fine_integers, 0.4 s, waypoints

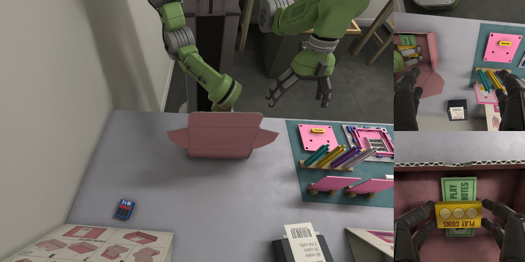R 488 -3 29, 0 0 -100, 6 100 0, 78, tips 18 -48 147, 18 46 147, -18 45 147, -18 -47 147. L 489 212 238, 17 -1 -98, 5 100 0, 126, tips 18 74 147, 18 -74 147, -18 -74 146, -18 74 147. Base. Camera 864 -86 661, -55 1 -84, 3 100 -1
48816,-350,2910,-874,-31385,16,7802,1818,-4841,14689,1842,4561,14710,-1842,4541,14685,-1842,-4740,14709,48896,21191,23818,768,29657,-73,12610,1828,7396,14659,1842,-7427,14680,-1842,-7402,14643,-1842,7440,14659,0,0,0

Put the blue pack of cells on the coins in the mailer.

48874,-384,2886,-874,-31393,9,8808,1818,-5192,14681,1842,5219,14698,-1842,5201,14673,-1842,-5222,14703,48848,21200,23838,769,29652,-65,12610,1831,7357,14617,1842,-7352,14636,-1842,-7363,14632,-1842,7367,14614,-5,7,0
